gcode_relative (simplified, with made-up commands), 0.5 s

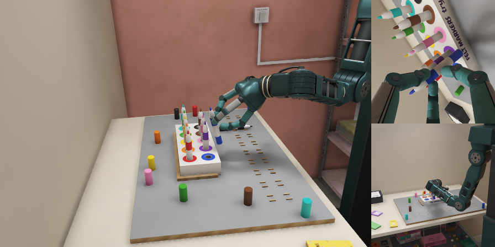R 582 -60 152, 68 -36 -64, 5 90 -44, 20, tips 0 -14 152, 21 12 152, -14 8 154. Camera 947 638 498, -32 -85 -41, -93 38 -6

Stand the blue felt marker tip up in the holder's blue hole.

G91 G1 X33.2 Y33.0 Z-3.5 A-1.8 B-10.8 C3.4 S5.4
